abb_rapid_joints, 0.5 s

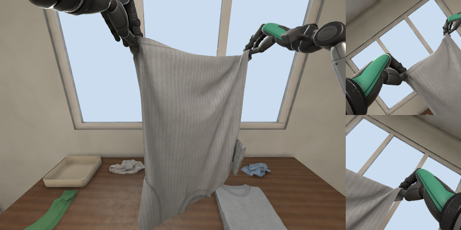R joints 77 34 -16 76 60 -51 -9, 661 -276 1596, 80 31 -52, 48 19 86, 0, tips 17 38 125, 21 52 126, 5 49 125, -12 47 121, -28 49 109. L joints 92 36 -37 118 44 -89 45, 451 83 1597, 71 -19 -67, -65 18 -74, 0, tips 14 -43 124, 22 -50 126, 4 -49 125, -13 -47 122, -28 -49 110. Torso joints 451. Base. Head 0 20. Camera 94 0 1551, 94 0 -34, 0 -100 0
T_ROB_R: MoveAbsJ [77.0,33.7,-15.6,75.5,59.9,-51.1,-9.5], vmax, fine, tool0;
T_ROB_R: g_MoveTo 0.0;
T_ROB_R: Set_thumb [16.6,37.9,125.0];
T_ROB_R: Set_index [21.5,51.9,126.1];
T_ROB_R: Set_middle [5.3,48.9,125.5];
T_ROB_R: Set_ring [-12.4,47.2,121.2];
T_ROB_R: Set_little [-27.6,48.9,109.4];
T_ROB_L: MoveAbsJ [92.2,35.5,-36.7,118.4,44.0,-89.1,44.9], vmax, fine, tool0;
T_ROB_L: g_MoveTo 0.0;
T_ROB_L: Set_thumb [14.5,-43.3,123.5];
T_ROB_L: Set_index [22.0,-49.8,125.5];
T_ROB_L: Set_middle [3.9,-48.5,125.2];
T_ROB_L: Set_ring [-12.6,-46.7,122.0];
T_ROB_L: Set_little [-28.1,-49.3,109.6];
Set_torso [450.8];
Set_base [0.0,0.0,0.0];
Set_head [0.0,19.9];

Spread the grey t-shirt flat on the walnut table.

T_ROB_R: MoveAbsJ [80.9,27.9,-19.1,61.1,50.2,-39.8,-10.9], vmax, fine, tool0;
T_ROB_R: Set_thumb [21.5,82.5,98.4];
T_ROB_R: Set_index [18.1,24.3,111.9];
T_ROB_R: Set_middle [4.9,36.5,118.2];
T_ROB_R: Set_ring [-12.4,47.0,121.1];
T_ROB_L: MoveAbsJ [96.5,27.1,-45.2,117.1,37.0,-95.1,52.8], vmax, fine, tool0;
T_ROB_L: Set_thumb [21.0,-82.2,99.3];
T_ROB_L: Set_index [17.7,-24.6,111.8];
T_ROB_L: Set_middle [4.7,-36.5,118.7];
T_ROB_L: Set_ring [-12.6,-47.1,122.0];
T_ROB_L: Set_little [-28.0,-49.3,109.6];
Set_base [0.0,0.1,0.0];
